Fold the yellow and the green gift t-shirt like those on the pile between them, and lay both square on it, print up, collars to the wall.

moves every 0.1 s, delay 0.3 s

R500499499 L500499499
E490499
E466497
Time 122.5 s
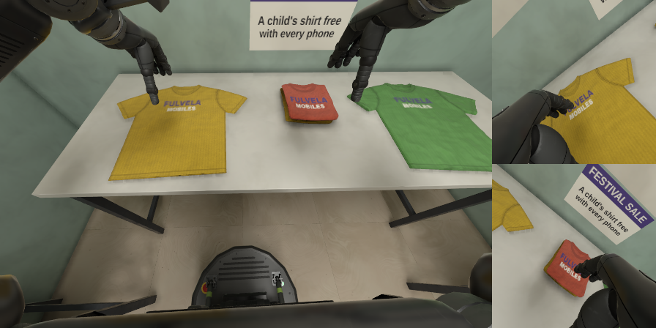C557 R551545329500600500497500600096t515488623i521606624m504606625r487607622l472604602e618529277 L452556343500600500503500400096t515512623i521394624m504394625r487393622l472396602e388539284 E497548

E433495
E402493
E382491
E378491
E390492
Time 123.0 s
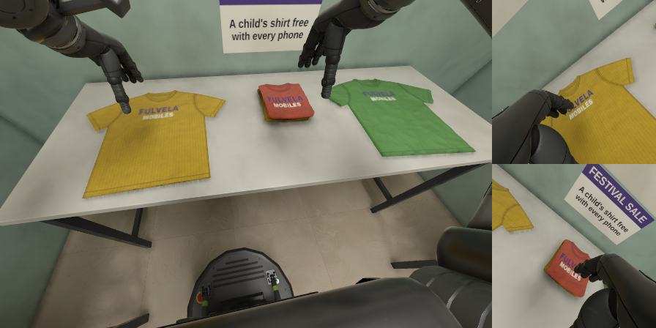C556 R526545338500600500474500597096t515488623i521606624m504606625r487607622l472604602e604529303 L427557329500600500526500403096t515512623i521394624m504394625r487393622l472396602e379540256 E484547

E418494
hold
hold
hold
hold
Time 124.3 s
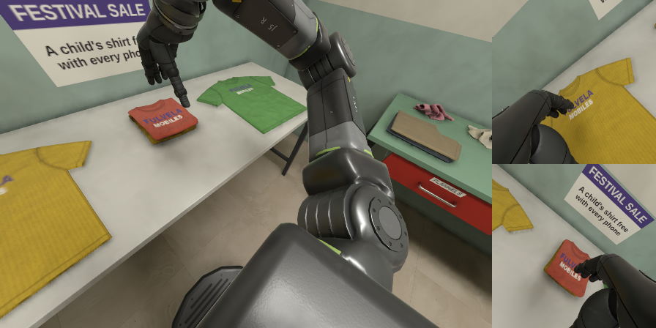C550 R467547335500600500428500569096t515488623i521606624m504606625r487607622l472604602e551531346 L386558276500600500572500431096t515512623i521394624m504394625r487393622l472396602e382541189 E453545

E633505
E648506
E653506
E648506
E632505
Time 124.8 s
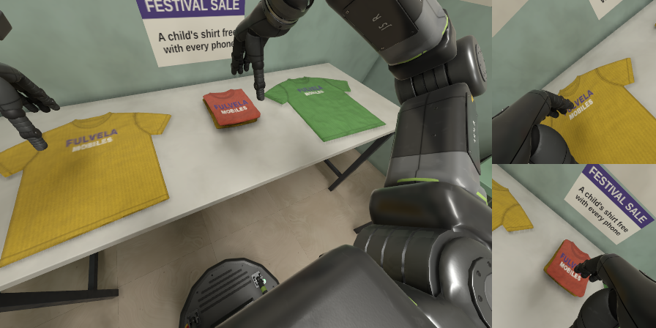C554 R523545338500600500471500596096t515488623i521606624m504606625r487607622l472604602e602530306 L424557326500600500529500404096t515512623i521394624m504394625r487393622l472396602e378540252 E482546

E608504
E577503
hold
hold
hold
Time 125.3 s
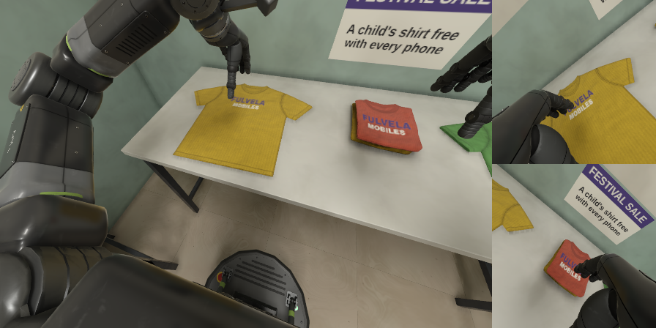C555 R589545296500600500542500591096t515488623i521606624m504606625r487607622l472604602e627530220 L507557353500600500458500409096t515512623i521394624m504394625r487393622l472396602e424540328 E524548

hold
hold
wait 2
B501501500
B506507500
B514516500
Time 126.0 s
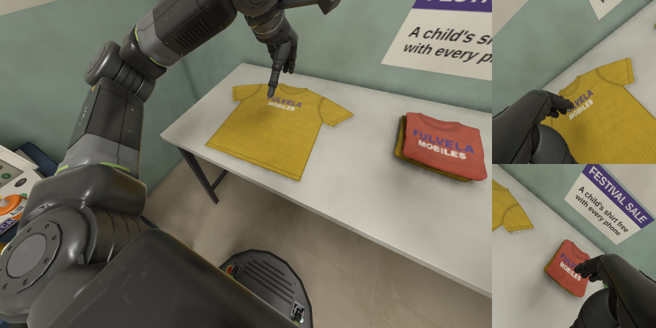C555 R596545286500600500551500586096t515488623i521606624m504606625r487607622l472604602e625530207 L520557351500600500449500414096t515512623i521394624m504394625r487393622l472396602e434540335 E530548

B523526500
B530534500
B535541500
B539545500
B540546500
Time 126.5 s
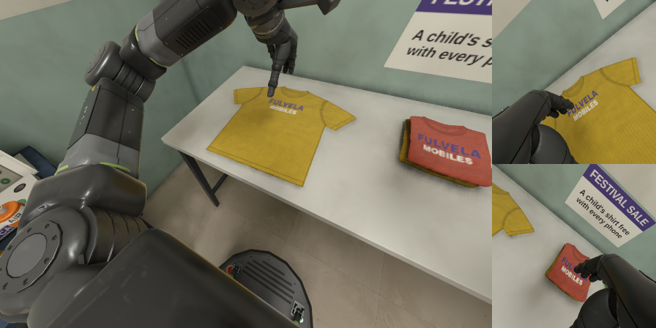C555 R595545287500600500551500586096t515488623i521606624m504606625r487607622l472604602e624530212 L519557352500600501449500414096t515512623i521394624m504394625r487393622l472396602e432540340 E530548

B539545500
B538543500
B534539500
B527531501
B520523501
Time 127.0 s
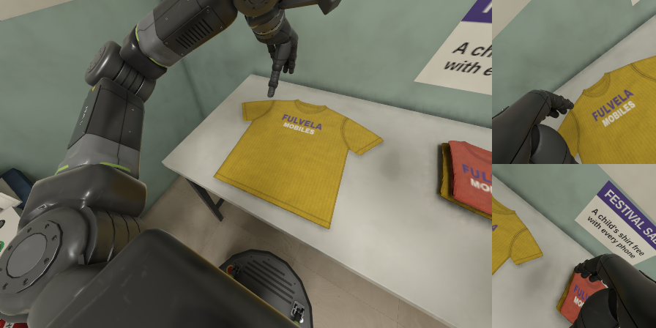C555 R596545286500600500551500586096t515488623i521606624m504606625r487607622l472604602e624530209 L520557351500600500449500414096t515512623i521394624m504394625r487393622l472396602e433540338 E530548

B511513500
hold
hold
hold
hold
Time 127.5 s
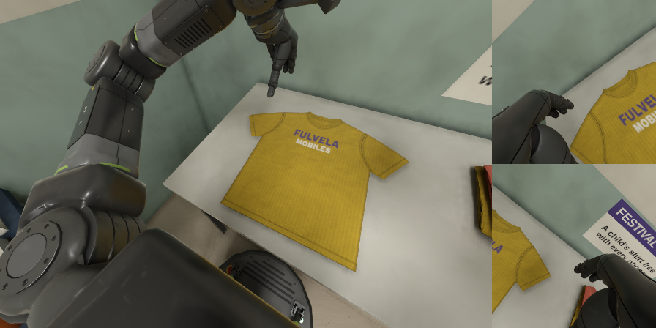C556 R596545285500600499551500586096t515488623i521606624m504606625r487607622l472604602e626529205 L520557350500600500449500414096t515512623i521394624m504394625r487393622l472396602e435539334 E530548

hold
hold
hold
hold
hold
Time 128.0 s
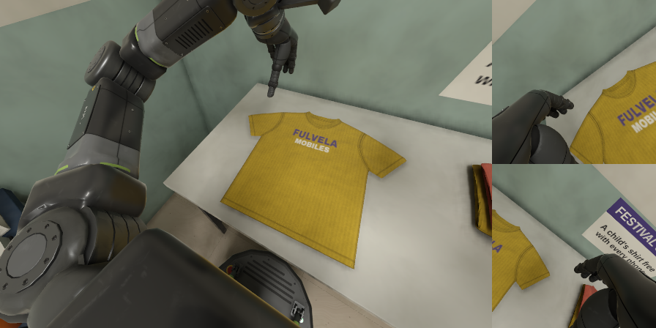C555 R596545286500600500551500586096t515488623i521606624m504606625r487607622l472604602e625530207 L520557351500600500449500414096t515512623i521394624m504394625r487393622l472396602e434540335 E530548

hold
hold
E486501
E458502
E427505
E405506
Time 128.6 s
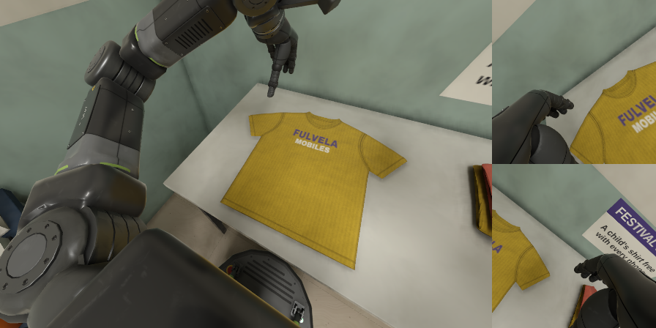C555 R595545288500600500550500587096t515488623i521606624m504606625r487607622l472604602e626530208 L518557352500600500450500413096t515512623i521394624m504394625r487393622l472396602e433540334 E529548

E404506
E423505
hold
hold
hold
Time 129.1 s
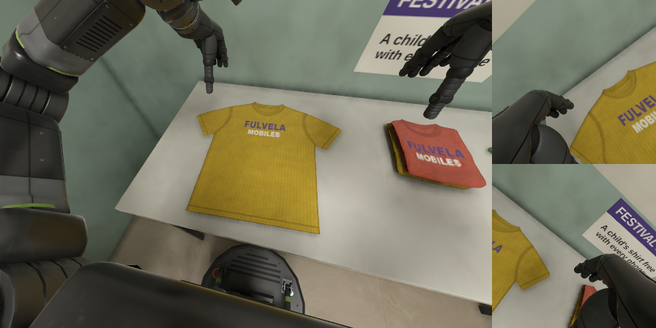C558 R565544320500600500513500599096t515488623i521606624m504606625r487607622l472604602e624529259 L470556350500600500487500401096t515512623i521394624m504394625r487393622l472396602e398539301 E506550

hold
hold
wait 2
R485507491500493500500t500504501i500496501m500496500r500496500l500497502 L501506506501507500500t500496501i500504501m500504500r500505500l500503502
R470516484500486500500t500510501i500490501m500490500r500490500l500493504 L502512513501514501500t500490501i500510501m500510500r500510500l500507504
R462521480500482500500t500510501i500488501m500488500r500488500l500491504 L502516517501518501500t500490501i500512501m500512500r500512500l500509504
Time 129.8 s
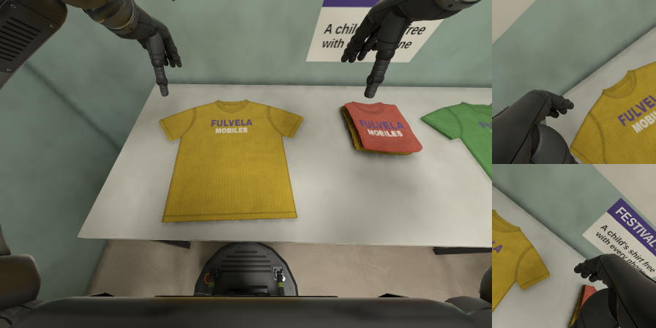C559 R555544327500600500502500600096t515488623i521606624m504606625r487607622l472604602e620529272 L457556346500600500498500400096t515512623i521394624m504394625r487393622l472396602e391539290 E500550

R462521481500482500500t500512500i500488500m500488500r500488500l501491504 L502516517502518501500t500488500i500512500m500512500r500512500l501509504
R463520480500482500500t500512500i500489500m500488500r500488500l501492503 L502516517502517501500t500488500i500511500m500512500r500512500l501508503
R464520480500482500500t500505500i500499500m500499500r500494500 L502516517502517501500t500495500i500501500m500501500r500506500
R464520480500482501500t500516500i500492500m500495500r500495500l500494501 L503516517502518501500t500484500i500508500m500505500r500505500l500506501
R464521480500483501500t500503500i500497500m500496500e486505515 L503515517502518501500t500497500i500503500
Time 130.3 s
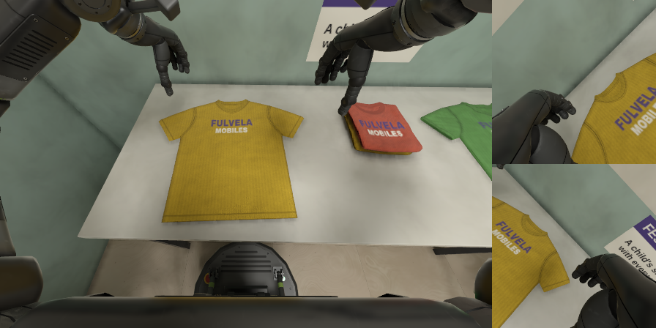C559 R540553319501600500477501597074t515502624i521590626m504592625r488592622l472594607e617531277 L458563353499600502473501404074t515498624i521410626m504408625r488408622l472406607e390545290 E500550

R464521481500483500500t500511500i500494500m500495500e486504516 L502515517502517501500t500489500i500506500
R464520480500482500500t500496500i500501500 L502516517502517501500t500504500i500499500m500502500
R464520481500483501500 L502516516502518501500
R464520480500483501500 L503515516502518501500
R464521480500482500500 L503515517502518501500
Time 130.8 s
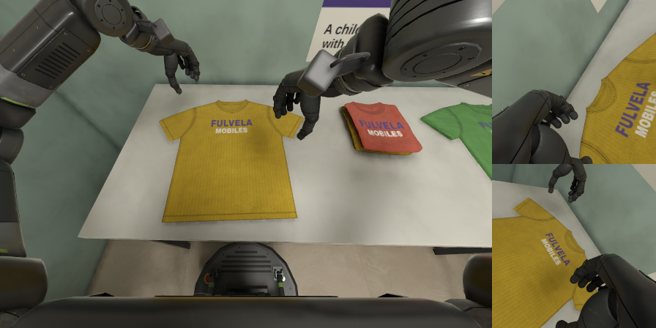C559 R521564310501600500447500585054t515515625i521583626m504585625r488585622l473587609e610534286 L460572363498600505444503417054t515485625i521417626m504415625r488415622l473413609e392551292 E500550

R464521480500482500500 L503516517502517501500
R465520481500483501500 L503515517502517501500
R465520481500483501500 L503516516502518501500
R464520481500482500500 L503515516502518501500e518504511
R463521480500482500500 L502516517502518502500
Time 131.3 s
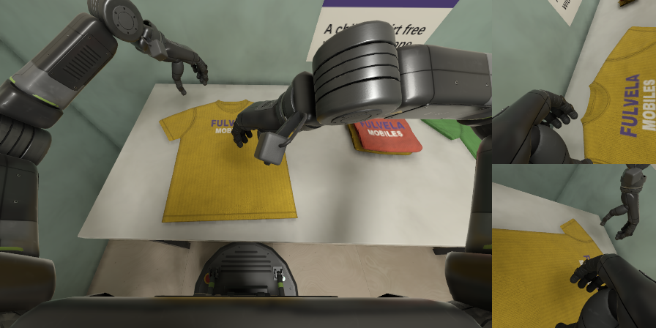C559 R500576299500600500421500562060t515510625i521584626m504585625r488585622l473587609e597540296 L461581373498600509419504441060t515490625i521416626m504415625r488415622l473413609e399556296 E500550

R465520481500483501500 L502515517502517502500
R466520481500483501500 L503515516502517502500
R467521481500483501500 L503516516502518501500
R469523482500483500500 L503518515502518501500
R474524486501486501500 L503520511502514501500
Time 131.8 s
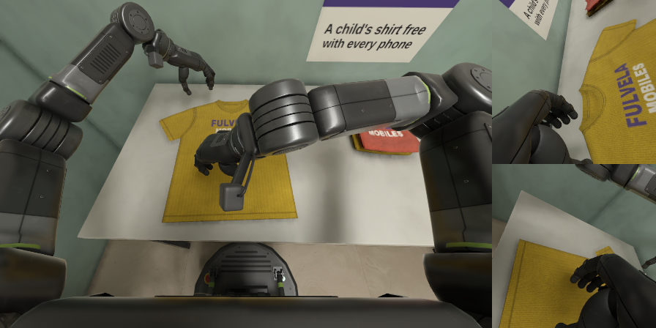C559 R481587290500600500406500534060t515510625i521584626m504585625r488585622l473587609e580547304 L463590382499599512405503469060t515490625i521416626m504415625r488415622l473413609e410557302 E500550

R479525488501488501500 L502521509501511502500
R486521491500492500500 L501518505501508502500
R491517493500494500500 L502514503501506502500
R493515495500495501500 L501512503501505501500
R494513496500496501500 L502511500500504501500e552481507
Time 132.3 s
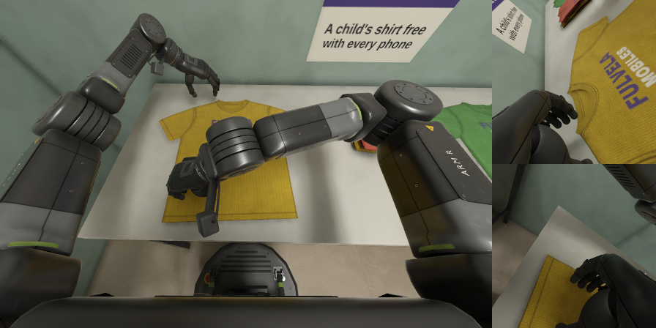C559 R468600284501600500401501511060t515510625i521584626m504585625r488585622l473587609e567555307 L464600388501599514400502493060t515490625i521416626m504415625r488415622l473413609e428557308 E500550

R497507497 L502506497e540485504
R500502498500499500500 L501501496500501501500e517493501
Le502500500
hold
hold
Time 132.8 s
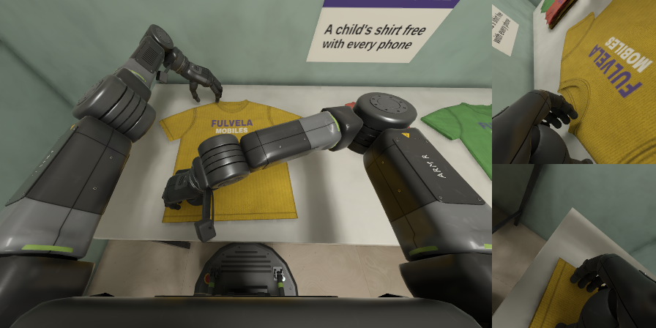C559 R465605282500600500400500505060t515510625i521584626m504585625r488585622l473587609e564559307 L464605389500599514400500499060t515490625i521416626m504415625r488415622l473413609e444551310 E500550

hold
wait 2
R501498498
hold
hold
L501499498
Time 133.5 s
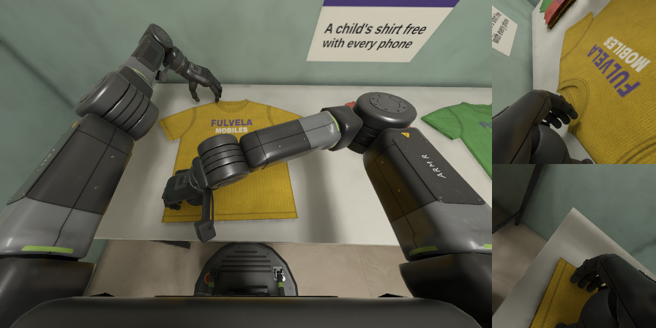C559 R466605282500600500400500505060t515510625i521584626m504585625r488585622l473587609e564559307 L464605389500599514400500499060t515490625i521416626m504415625r488415622l473413609e444551310 E500550

R501502499 L500501500502500500500e476514498
R501505498 L500504498503500500500e455526492
R501508497500499500500 L501506492504500500500e448529488
R501508497 L502508488505500500500e458524488
R501507498 L504505490504500499500e474516489
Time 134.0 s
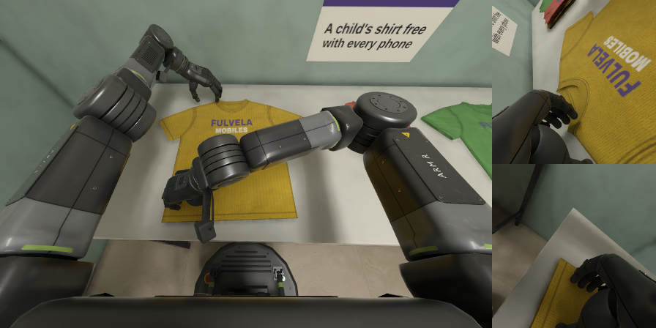C559 R466606282500600500400500505060t515510625i521584626m504585625r488585622l473587609e564560307 L464606390500599515400500499060t515490625i521416626m504415625r488415622l473413609e434556309 E500550

L504502494502500499500
hold
hold
hold
hold
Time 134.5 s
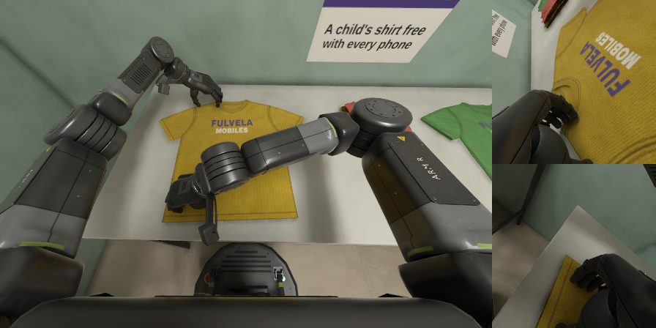C559 R466609281500600500400500504060t515510625i521584626m504585625r488585622l473587609e565562306 L465609387500598520400501498060t515490625i521416626m504415625r488415622l473413609e422564305 E500550

R501499498
L501497498
R501499499500499500500 L502496498
hold
hold
hold
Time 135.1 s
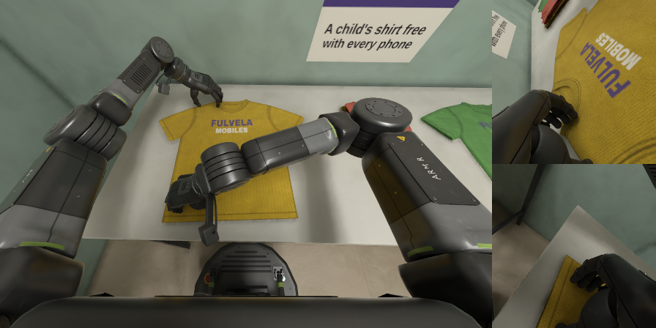C559 R466609281500600500400500504060t515510625i521584626m504585625r488585622l473587609e565562306 L465609386501598520400501498060t515490625i521416626m504415625r488415622l473413609e422564305 E500550

hold
R501501499 L501501499
R501502499 L501502499
R501503499 L501503499
R501502499 L501502500
R501502499 L501502500
R501503499 L501501499
